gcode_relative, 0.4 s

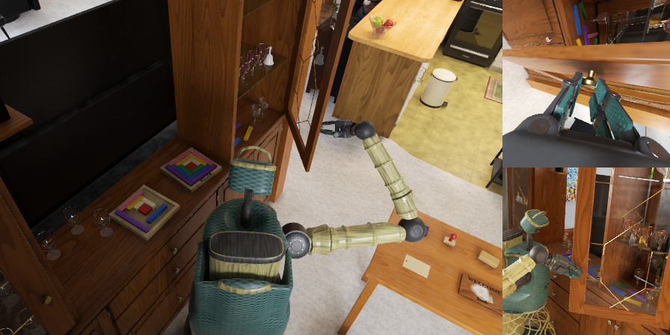R 575 -370 1199, 64 59 -49, 55 10 83, 23. Base. Camera -870 68 2307, 71 -5 -70, 1 -100 8

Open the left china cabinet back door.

G91 G1 X23.6 Y-74.2 Z0.1 A-0.7 B-0.1 C7.5 S18.9
